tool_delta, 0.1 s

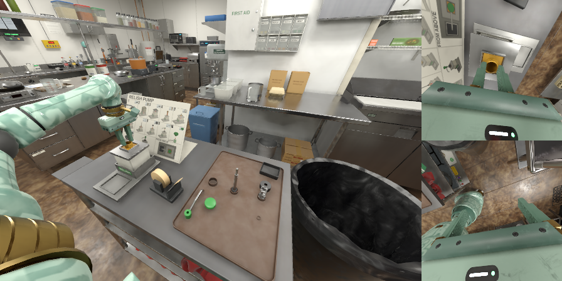R 521 199 -91, 0 100 0, 85 0 -52, 110. L -351 328 487, 0 100 0, -42 0 -91, 24. Base. Head 31 34. Camera 496, 0 56 83, 100 0 0

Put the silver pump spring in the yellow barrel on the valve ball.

R500500500 L504499495 E499500
